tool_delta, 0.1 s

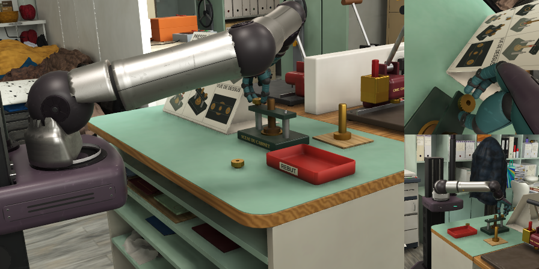R 132 270 1310, 1 100 -2, -56 3 83, 29, tips 16 25 124, 24 69 125, 5 69 125, -10 43 56, -22 42 51. Camera 382, -2 27 96, 100 7 0

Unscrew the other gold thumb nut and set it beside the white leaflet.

R501500500497501570501t499499500i500500500m500500500r500499504l500499503
